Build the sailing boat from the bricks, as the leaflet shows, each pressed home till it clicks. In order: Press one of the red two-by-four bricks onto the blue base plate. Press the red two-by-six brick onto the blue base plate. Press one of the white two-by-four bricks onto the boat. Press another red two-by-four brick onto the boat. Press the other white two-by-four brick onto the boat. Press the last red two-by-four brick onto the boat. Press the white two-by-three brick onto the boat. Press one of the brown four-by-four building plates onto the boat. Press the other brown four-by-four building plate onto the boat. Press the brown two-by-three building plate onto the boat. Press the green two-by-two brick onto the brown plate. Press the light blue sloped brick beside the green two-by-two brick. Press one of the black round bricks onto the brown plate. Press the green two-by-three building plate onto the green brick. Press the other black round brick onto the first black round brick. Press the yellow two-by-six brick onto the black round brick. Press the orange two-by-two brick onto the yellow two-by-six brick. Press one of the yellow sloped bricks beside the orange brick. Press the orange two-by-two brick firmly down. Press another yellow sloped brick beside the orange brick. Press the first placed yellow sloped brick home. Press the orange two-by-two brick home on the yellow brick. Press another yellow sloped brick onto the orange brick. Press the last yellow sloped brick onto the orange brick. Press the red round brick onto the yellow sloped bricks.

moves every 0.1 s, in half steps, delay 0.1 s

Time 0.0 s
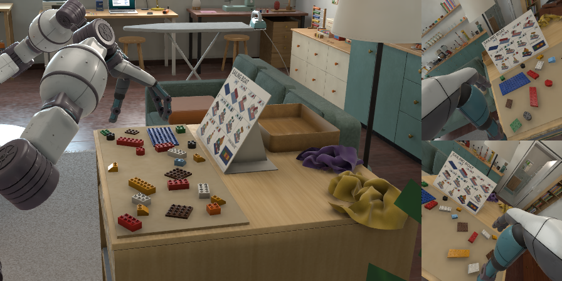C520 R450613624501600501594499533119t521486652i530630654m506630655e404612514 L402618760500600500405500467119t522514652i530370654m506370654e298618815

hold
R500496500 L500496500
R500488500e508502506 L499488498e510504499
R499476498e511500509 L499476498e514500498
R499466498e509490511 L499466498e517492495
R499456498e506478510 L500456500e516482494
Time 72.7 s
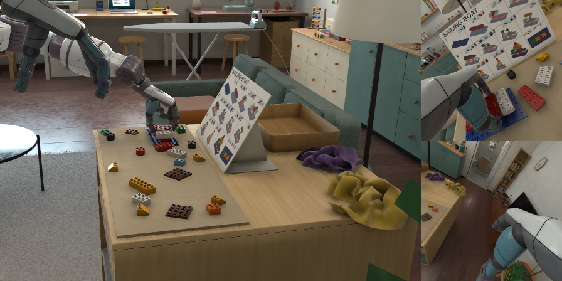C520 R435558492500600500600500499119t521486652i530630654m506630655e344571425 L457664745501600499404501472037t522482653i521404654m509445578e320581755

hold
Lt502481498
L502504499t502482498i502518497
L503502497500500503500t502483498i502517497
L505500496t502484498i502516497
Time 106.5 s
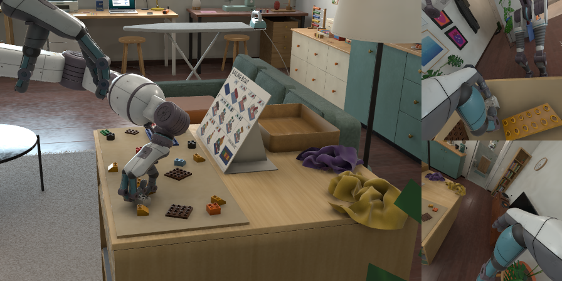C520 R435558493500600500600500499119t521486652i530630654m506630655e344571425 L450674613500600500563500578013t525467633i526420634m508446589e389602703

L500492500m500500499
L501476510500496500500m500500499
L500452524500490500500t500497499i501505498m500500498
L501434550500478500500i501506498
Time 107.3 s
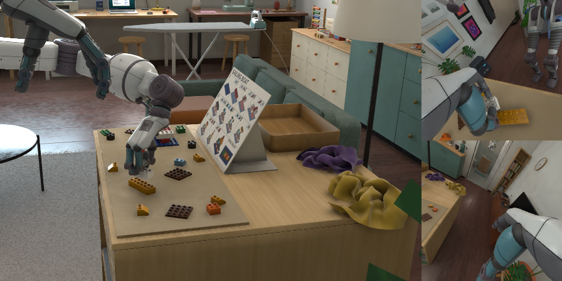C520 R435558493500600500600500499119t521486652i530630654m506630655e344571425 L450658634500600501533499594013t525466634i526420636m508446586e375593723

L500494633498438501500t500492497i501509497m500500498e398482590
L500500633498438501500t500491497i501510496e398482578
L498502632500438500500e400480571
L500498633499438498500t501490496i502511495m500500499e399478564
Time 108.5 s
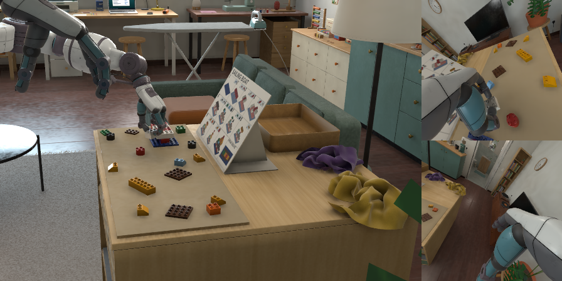C520 R435558493500600500600500499119t521486652i530630654m506630655e344571425 L450657713500600498418501558013t524466634i527421636m508445581e322582754

L498498632502438499500
L500502633503438497500
L498502632502438499500t501484493i502516492m500500498
L500504630502438499500
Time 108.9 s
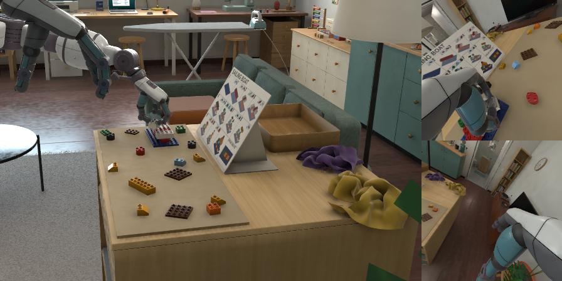C520 R435558493500600500600500499119t521486652i530630654m506630655e344571425 L450657740500600498402501519013t524466634i526421636m508444580e313580756

L499506629502438499500
L501510616503446497500e494492502
L501510595504454499500
L503508567504468499500
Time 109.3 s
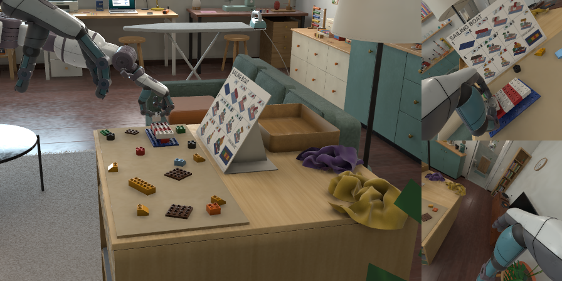C520 R435558493500600500600500499119t521486652i530630654m506630655e344571425 L450658763502600498402501481013t524466634i526421636m509445579e311578757

L500508537503482500500
L502504517503492500500
hold
hold
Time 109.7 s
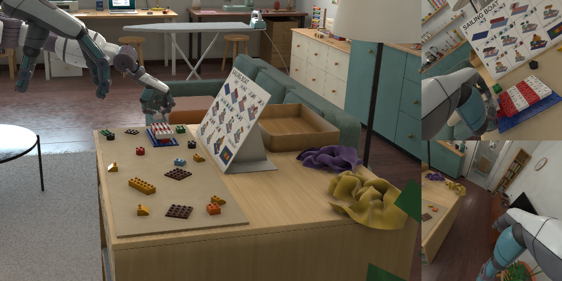C520 R435558493500600500600500499119t521486652i530630654m506630655e344571425 L450659768502600499404501472013t524466634i526421636m509445579e312578757

hold
hold
L500508500500498500500
L500516500497498500500
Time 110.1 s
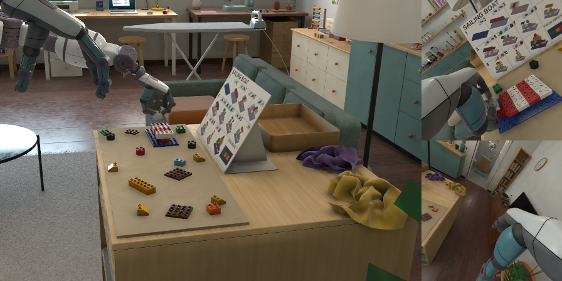C520 R435558493500600500600500499119t521486652i530630654m506630655e344571425 L450659768502600500404501472013t524466634i526421636m509445579e312579757

L502526499497496500500
L503532500497498500500
L503532497
L500524497
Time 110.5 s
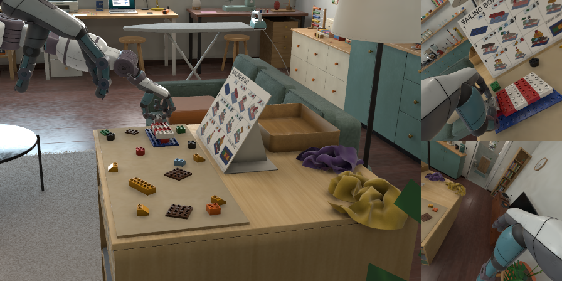C520 R435558493500600500600500499119t521486652i530630654m506630655e344571425 L450665768502600498405501470013t524466634i526421636m509445579e314580756

L500516497
L500510497
hold
hold
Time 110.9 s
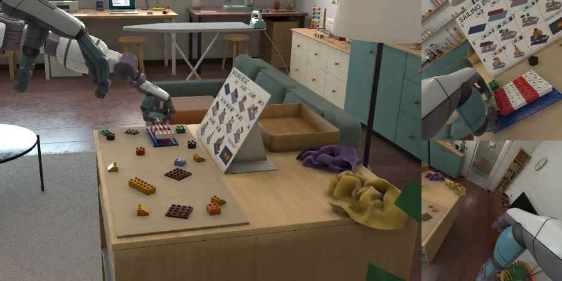C520 R434558492500600500600500499119t521486652i530630654m506630655e344571425 L450666767502600498405501470013t523466634i526420636m509445579e314580756

hold
hold
hold
L500504500500496500500
L500500497t503485494
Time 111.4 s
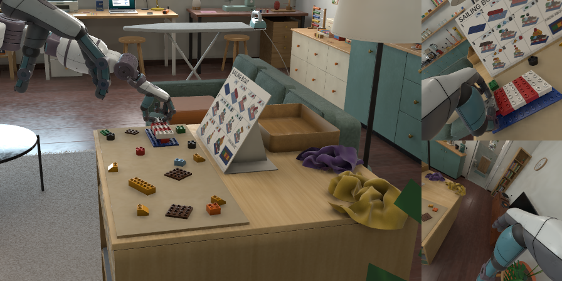C520 R434558492500600500600500499119t521486652i530630654m506630655e344571425 L451666767502600498405501470013t523466633i526420636m509445579e314580756

L500500497498496501500
L502500496
hold
hold
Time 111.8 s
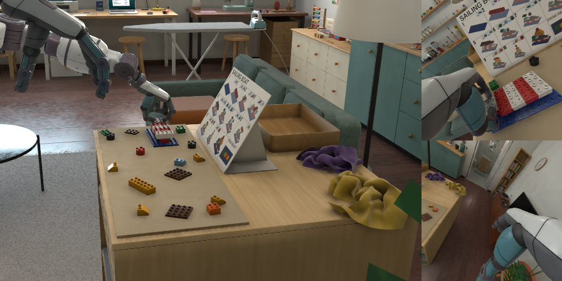C520 R435558493500600500600500499119t521486652i530630654m506630655e344571425 L451666767501600497405500468013t524466634i526421636m509445579e314580756

L499502498
L497502497
L496502498
L496502498
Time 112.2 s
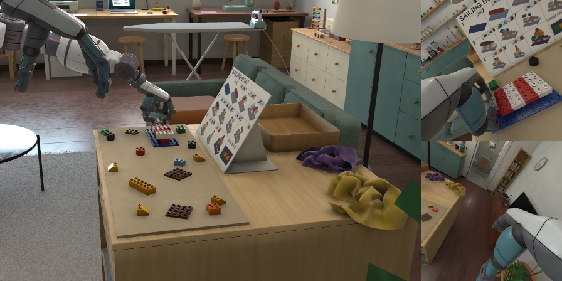C520 R435558493500600500600500499119t521486652i530630654m506630655e344571425 L450666767501600497405500468013t524466634i526421636m509445579e314580756

L498504501
L501508502
L501512504
L500516503
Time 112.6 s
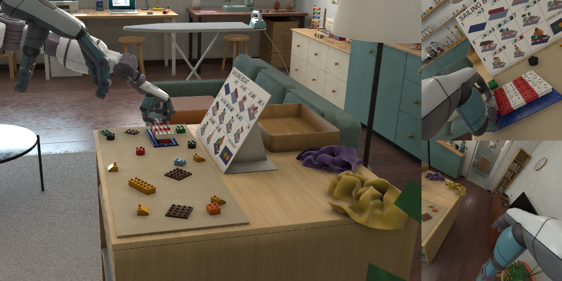C520 R434558492500600500600500499119t521486652i530630654m506630655e344571425 L450667766501600497405500468013t524466634i526421636m509445579e314580756

L498520504
L498522504
L498520504
hold
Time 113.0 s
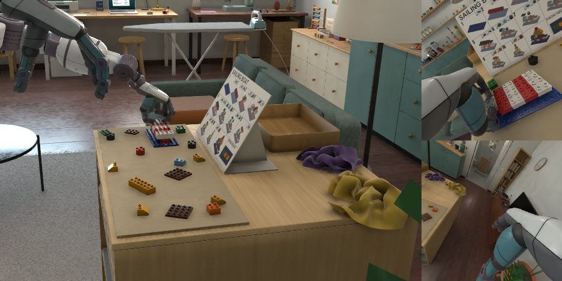C520 R434558492500600500600500499119t521486652i530630654m506630655e344571425 L450668767501600497405500468013t524466633i526420636m509445579e314581756

L501512504
L500506503
L500504503
hold
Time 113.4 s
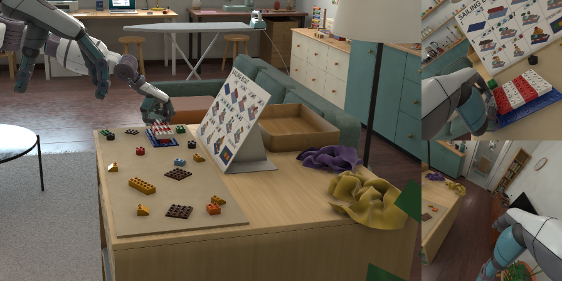C520 R435558492500600500600500499119t521486652i530630654m506630655e344571425 L450668767501600497405500468013t524466633i526420636m509445579e314581756

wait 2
L500504503t501492497i502509496
L501502502t500501500i500501500
Li500499500
L500500500t500501500
L500496500t500501500i500498500
L500490500t500502500
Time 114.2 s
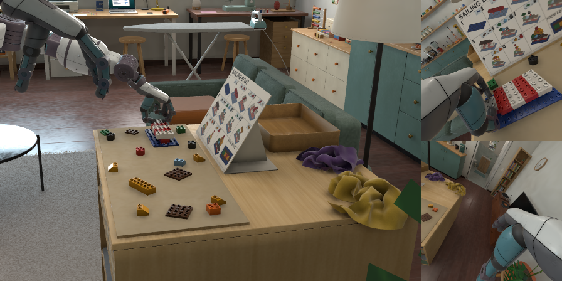C520 R435558493500600500600500499119t521486652i530630654m506630655e344571425 L450668767501600497405500468015t524467633i526419636m509445579e314581756

L500476497t500505500i499495500m500500501
L502464493500502500500t500508500i499491499m500501506
L507462475500508500500t499510505i498489500m500500507
L513468454501514502500t496510511i498489506m500500507
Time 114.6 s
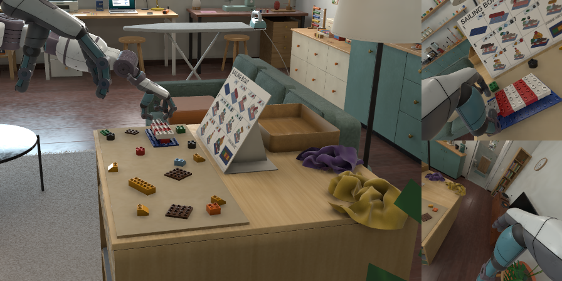C520 R435558493500600500600500499119t521486652i530630654m506630655e344571425 L451661765501600497405500470027t524475634i525410636m508445584e313579756

L521484423501520502500t497507510i498494507m500500507
L528494398500526500500t497503505i499496506m500501506
L532500382500532500500t498500500m500500505e532504494
L534500375500534500500e545504490
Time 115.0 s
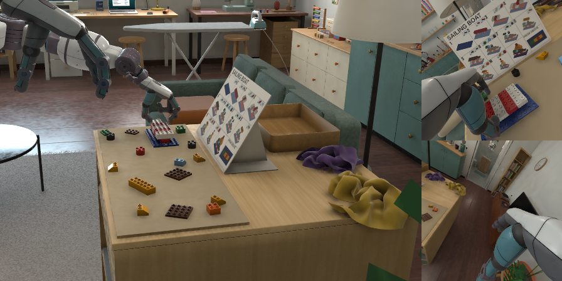C520 R435558493500600500600500499119t521486652i530630654m506630655e344571425 L455659747500600498401500487037t520482644i523402644m508446592e317580756

L535500373500536500500t502500499
L534500375500536500500
L532504373501536502500
L534502372501534502500t501500500
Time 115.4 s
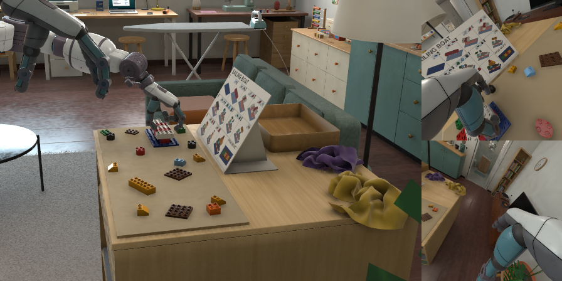C520 R435558493500600500600500499119t521486652i530630654m506630655e344571425 L462659721500600499401500511037t522482643i523402644m508445593e327582753

L534500372500534500500e561508479
L535500373500534500500
L535500373500536500500
L534504372498536501500
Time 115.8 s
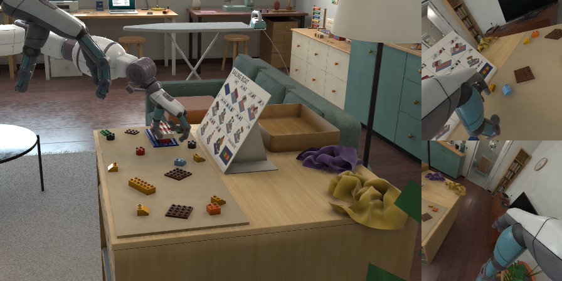C520 R435558493500600500600500499119t521486652i530630654m506630655e344571425 L469659696500600500406500535037t522482643i523402644m508445593e340585748

L532508376500534500500
L532512382500532500500e571514459
L528512398499528498500e561512463
L522510419499522498500e549510468
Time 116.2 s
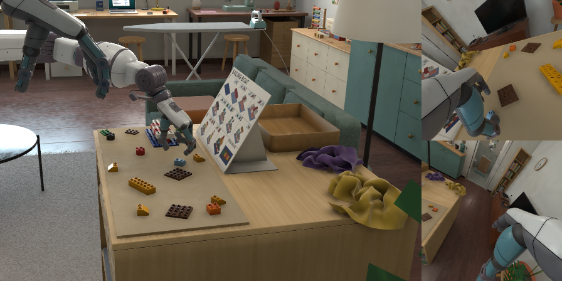C520 R435558493500600500600500499119t521486652i530630654m506630655e344571425 L475661672500600500416500555037t522482643i523402644m508445593e354588740

L510512451500514500500
L506506476
L502502493
hold
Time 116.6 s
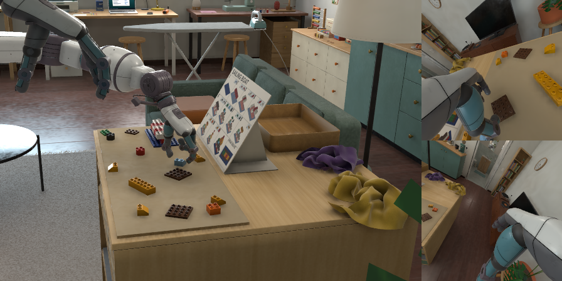C520 R435558493500600500600500499119t521486652i530630654m506630655e344571425 L476662666500600501420499560037t522482643i523402644m508445593e358589737

hold
hold
L499504498
L497508497
L496518493
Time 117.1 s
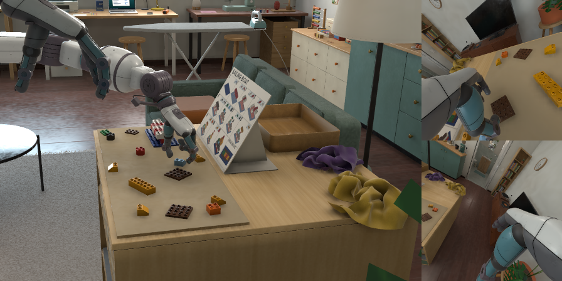C520 R435558493500600500600500499119t521486652i530630654m506630655e344571425 L476663665500600500420500560037t522482643i523402644m508445593e359590737

L494528490
L494536490
L495536491
L498536494
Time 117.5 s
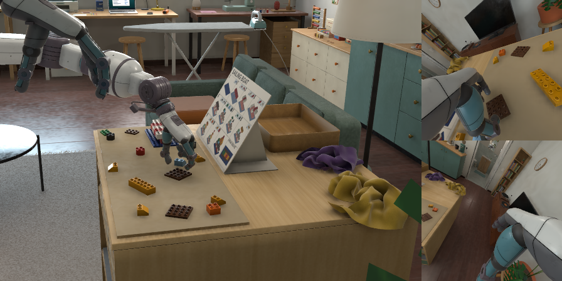C520 R435558493500600500600500499119t521486652i530630654m506630655e344571425 L475669663500600500420500560037t522482643i523402644m508445593e359592736

L499532496
L500524500
L500514500
hold
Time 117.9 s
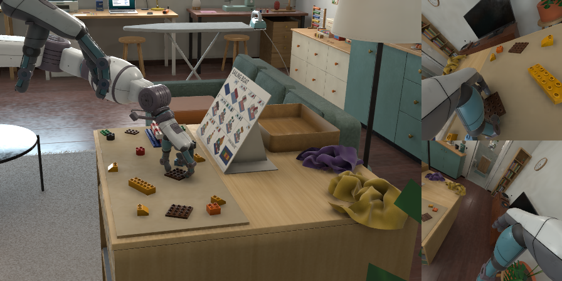C520 R435558493500600500600500499119t521486652i530630654m506630655e344571425 L475674663500600500420500560037t522482643i523402644m508445593e359594735

L500502500
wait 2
L500504500
L500506500
hold
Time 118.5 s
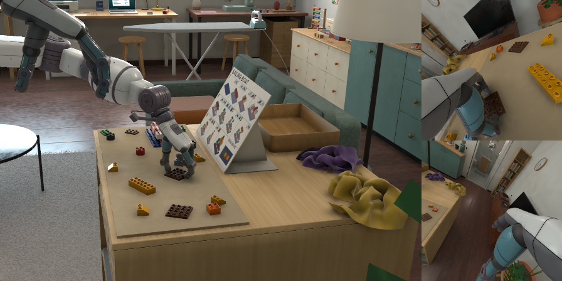C520 R435558493500600500600500499119t521486652i530630654m506630655e344571425 L475674663500600500420500560037t522482643i523402644m508445593e359595735

hold
L498502501
L498498501
L497496503i499500501
L497498503e498492504
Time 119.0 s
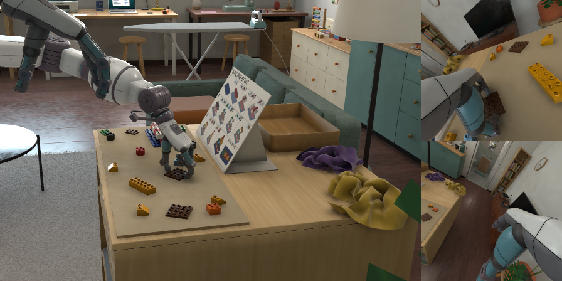C520 R435558493500600500600500499119t521486652i530630654m506630655e344571425 L475674663500600500420500560037t522482643i523402644m508445593e359595736

L497502503
L498508501i500500499
hold
hold
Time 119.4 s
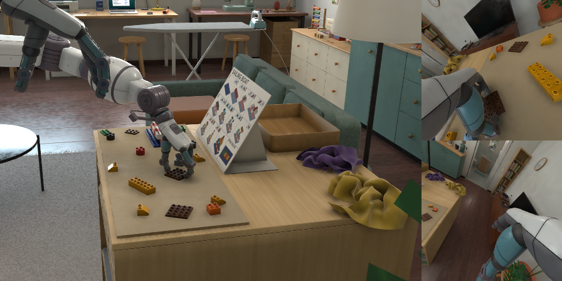C520 R435558493500600500600500499119t521486652i530630654m506630655e344571425 L475674663500600500420500560038t522482643i522401644m508445593e359594736

Li500501500
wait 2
Lt501497494i501505494
L500506500t502495492i502506492
Lt502496492i501502497
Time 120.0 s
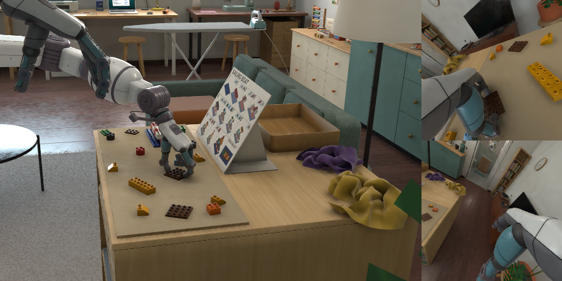C520 R435558493500600500600500499119t521486652i530630654m506630655e344571425 L474675663500600500420500560033t523479638i524405638m508445593e359594736

Lt500497502i500503502
Li500506502m500500498
L500504500t499496501i501507498m500500496
L498508501
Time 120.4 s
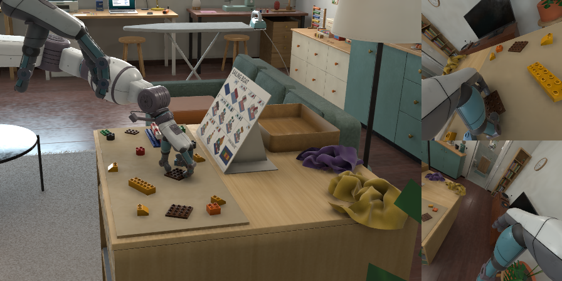C520 R435558492500600500600500499119t521486652i530630654m506630655e344571425 L475675663500600500420500560032t524478639i523405640m508445591e359594736

L498508501t500495497m500501497
L498508501t500494498i501507498
Lt500493499m500500498
Li501508498
hold
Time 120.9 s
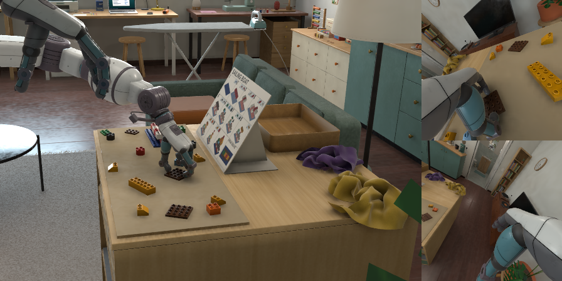C520 R435558492500600500600500499119t521486652i530630654m506630655e344571425 L475675663500600500420500560033t524479637i524405638m509445587e359594736

Lt500491498i501510497m500500499
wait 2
L498500501t500489498i502512497m500500499
L498490504
L496466517500496500500
L493442535499488498500t501487497i502513496m500500498
L484430564499476498500
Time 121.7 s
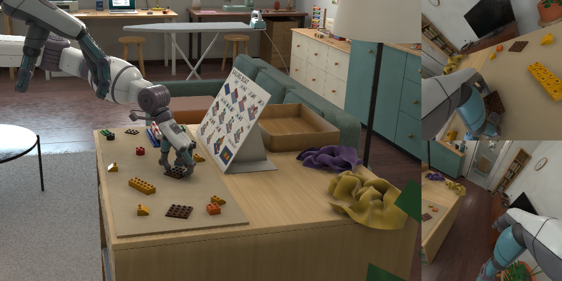C520 R435558493500600500600500499119t521486652i530630654m506630655e344571425 L474671665500600500419500558033t523479638i524405638m509445585e356592738

L478436594498468501500t501486497i502514496e441462541
L473456614498460501500e429464544
L472478626500456500500t501484496i502515496m500500499e426474541
L472494631500454500500e425482536
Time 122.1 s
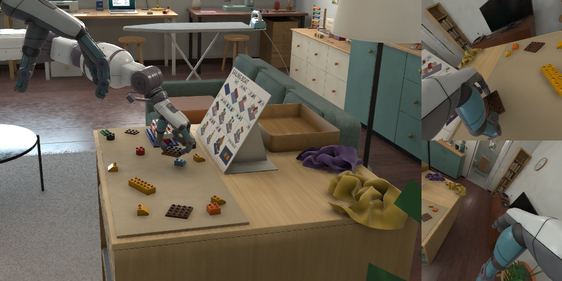C520 R435558493500600500600500499119t521486652i530630654m506630655e344571425 L470660684500600499407501538033t524479638i524405638m509445584e343586746

L472500631500454500500t501483495i502516495m500500499e431486531
L472498631500454500500e436486527
L470500630500454500500t500482495i502518494m500499499e440488523
L472498629502454499500e445488519
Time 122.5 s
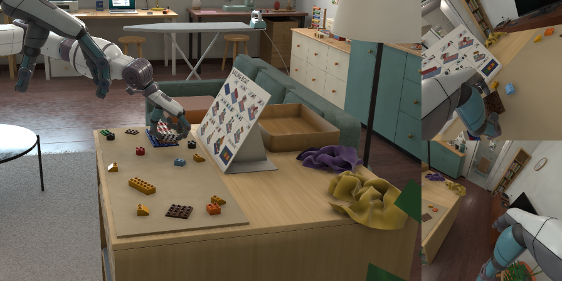C520 R435558493500600500600500499119t521486652i530630654m506630655e344571425 L464660710500600499400500507033t524479638i524405638m509445583e330583752

L473498624502456499500t501480495i503519494m500500498
L476502606503462500500
L480504584501470502500
L488502550503482500500t501479494i503520493m500499499
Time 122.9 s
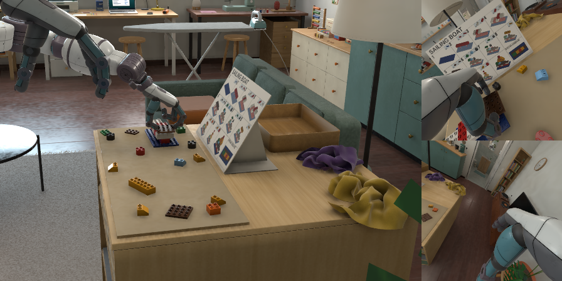C520 R434558493500600500600500499119t521486652i530630654m506630655e344571425 L459660734501600499402501478033t524479638i524405638m509445581e322581754

L494500527502490499500
L499500508t501477493i503522493
hold
hold
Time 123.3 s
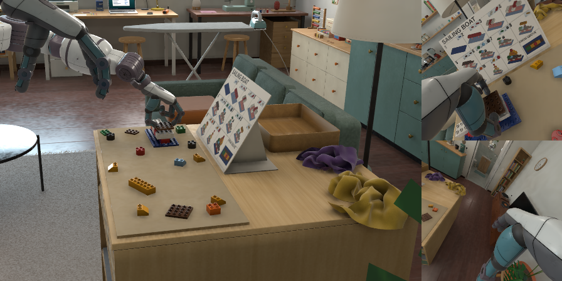C520 R435558493500600500600500499119t521486652i530630654m506630655e344571425 L458660739502600499404501472033t524479638i524405638m509444580e321581755

hold
L498504501497500503500
L498508501494498505500
L500512503494498505500
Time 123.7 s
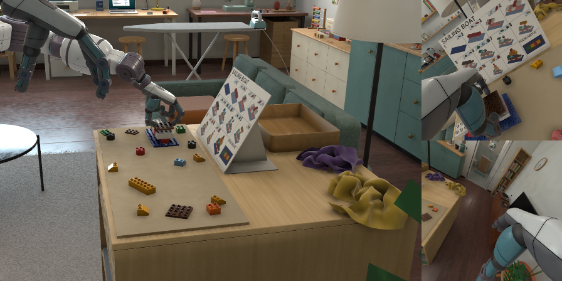C520 R435558493500600500600500499119t521486652i530630654m506630655e344571425 L458661739500600497404499471033t524479638i524405638m509444580e321581755

L500514503m500500499
L498512501498500501500
L500510500
L500504500
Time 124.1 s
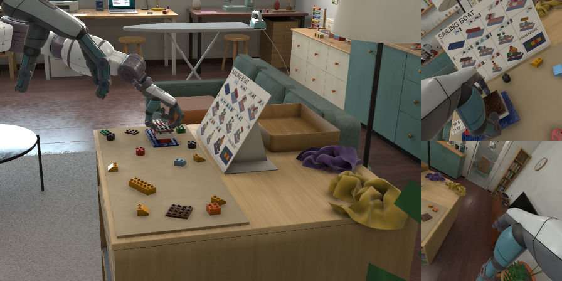C520 R435558493500600500600500499119t521486652i530630654m506630655e344571425 L458663739498600496404497471033t524479638i524405638m509444579e322582754

L500502500
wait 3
L500502497500502500500
L499500496502502499500
L500500497502502499500
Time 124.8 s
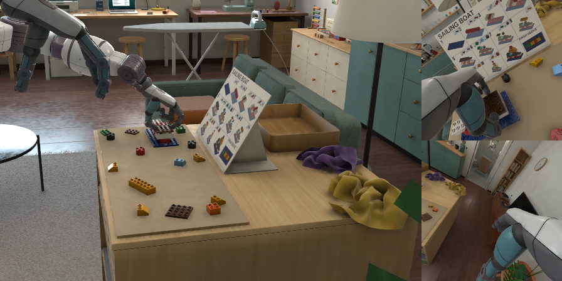C520 R435558493500600500600500499119t521486652i530630654m506630655e344571425 L458663739499600496404498472033t524479638i524405638m509444579e322582754

L503500500
L501500502
L498500501
L496500501
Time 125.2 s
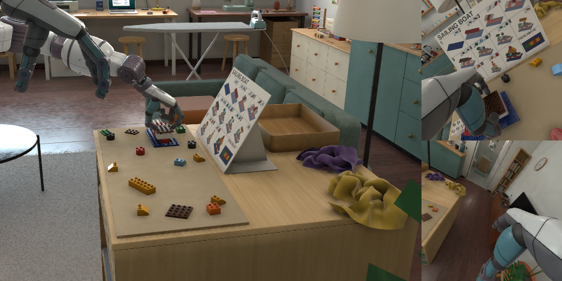C520 R435558493500600500600500499119t521486652i530630654m506630655e344571425 L458663739499600496404498472033t524479638i524405638m509444579e322582754

hold
hold
L501502502
hold
L500502500
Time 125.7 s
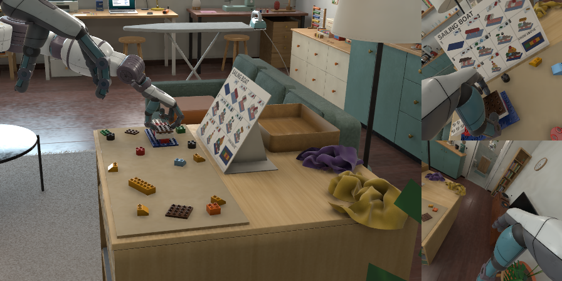C520 R435558492500600500600500499119t521486652i530630654m506630655e344571425 L458663739499600496404498472033t524479638i524405638m509444579e322582754

L500504500
L500510500
L498522501
L495536504
L494550505
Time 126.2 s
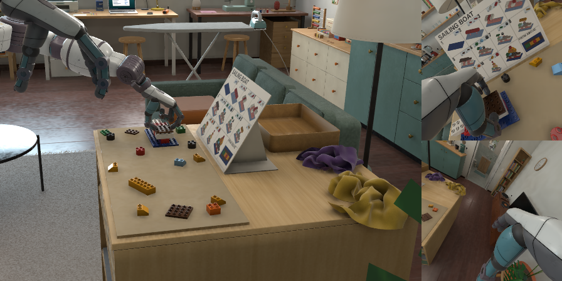C520 R434558492500600500600500499119t521486652i530630654m506630655e344571425 L458664739500600497404499472034t524479637i524405638m509444579e322582754

L492560507
L492560507
L495554507
hold
